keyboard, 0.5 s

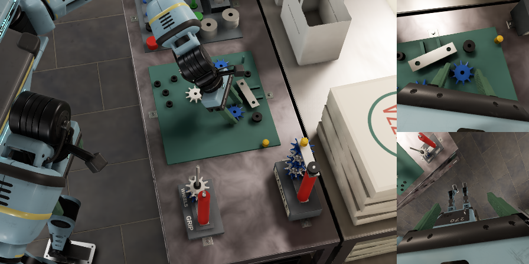R -232 931 461, 0 100 0, -21 0 -98, 110. L 106 1318 866, 52 84 -13, -25 0 -97, 57. Base. Camera 1334, 0 86 52, 100 0 0

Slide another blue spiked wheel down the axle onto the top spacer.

L> a8 r45 s18 e7 x10
